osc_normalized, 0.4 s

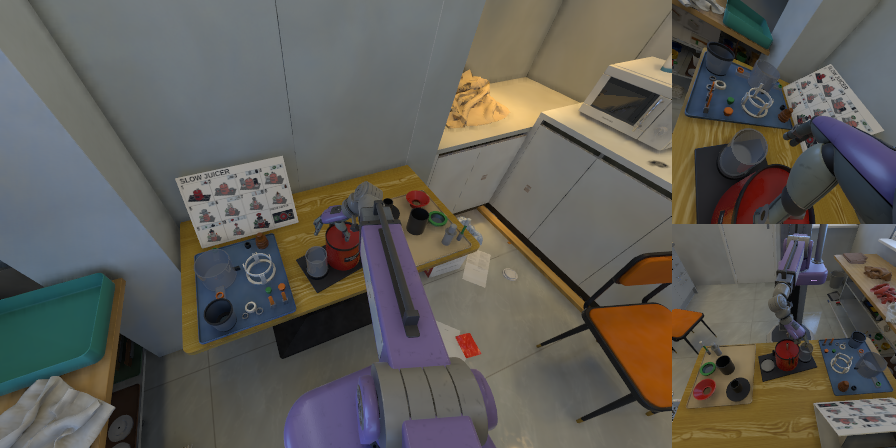R 602 -51 923, 0 0 -100, 60 80 -1, 93, tips 15 -8 122, 24 102 120, 6 103 123, -8 31 78, -18 32 70. Base. Head -20 49. Camera 29 144 1672, 62 -23 -75, -35 -94 0

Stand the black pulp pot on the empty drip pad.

[0.077, -0.593, 0.075, 0.013, 0.002, -0.378, -1.00, 0.000, 0.000, 0.000, 0.000, 0.000, 0.000, 0.000, 0.000, 0.000, 0.000, 0.000, 0.000, 0.000, 0.000, 0.000, 0.000, 0.000, 0.000, 0.000, 0.000]
